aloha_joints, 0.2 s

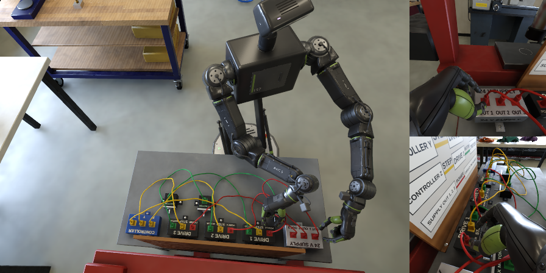R joints 52 -7 -31 62 -32 -115 138, 619 -163 102, 56 -21 -80, -40 -92 -4, 12, tips 15 28 124, 15 66 126, 6 44 73, -10 41 65, -21 39 60. L joints 72 15 -72 45 90 -36 25, 705 17 96, -3 -64 -76, -100 7 -2, 11, tips 15 -28 124, 15 -66 126, 6 -44 72, -10 -40 63, -21 -39 58. Torso joints 455. Base. Camera 717 -380 1137, -47 6 -88, 26 96 -8
[1.252, 0.259, -1.259, 0.787, 1.578, -0.628, 0.445, 0.12, 0.015, -0.028, 0.124, 0.015, -0.066, 0.126, 0.006, -0.044, 0.072, -0.010, -0.040, 0.063, -0.021, -0.039, 0.058, 0.901, -0.127, -0.540, 1.087, -0.556, -2.014, 2.410, 0.12, 0.015, 0.028, 0.124, 0.015, 0.066, 0.126, 0.006, 0.044, 0.073, -0.010, 0.041, 0.065, -0.021, 0.039, 0.060, 0.455, 0.000, 0.000, 0.000]

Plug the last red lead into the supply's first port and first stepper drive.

[1.262, 0.283, -1.259, 0.817, 1.577, -0.641, 0.459, 0.12, 0.015, -0.028, 0.125, 0.015, -0.065, 0.126, 0.006, -0.043, 0.073, -0.010, -0.040, 0.065, -0.021, -0.039, 0.060, 0.853, -0.185, -0.419, 1.174, -0.742, -2.012, 2.267, 0.12, 0.015, 0.028, 0.124, 0.015, 0.066, 0.125, 0.006, 0.044, 0.073, -0.010, 0.040, 0.066, -0.022, 0.039, 0.060, 0.456, 0.000, 0.000, 0.000]
